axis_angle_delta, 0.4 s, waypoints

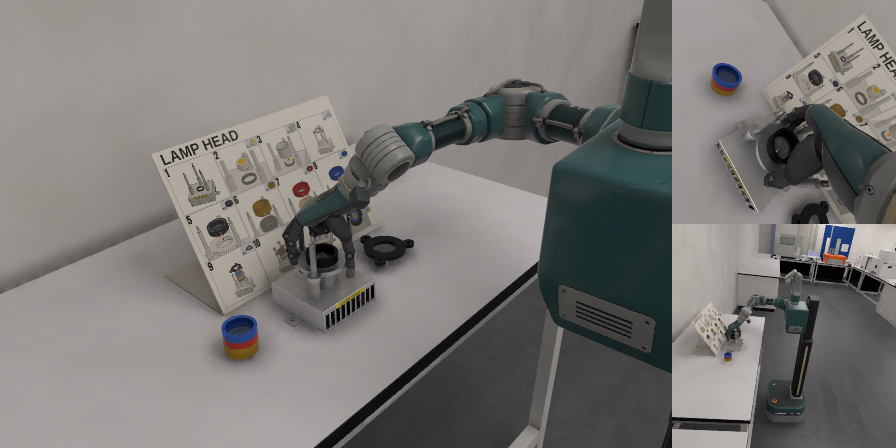R 509 67 92, 2 0 -100, 88 48 2, 81, tips 14 -4 124, 24 92 125, 6 93 125, -10 43 56, -22 42 51. Base. Camera -123 687 643, 61 -63 -48, -74 -68 -4

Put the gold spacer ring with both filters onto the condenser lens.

position: -0.1 0.0 6.4; gripper: 9.4; thumb: 0.1 -0.4 0.0; index: 0.0 0.8 0.0; middle: 0.0 0.8 0.0; ring: 0.0 -0.3 0.7; little: 0.0 -0.2 0.6
base: 0.0 0.0 0.0
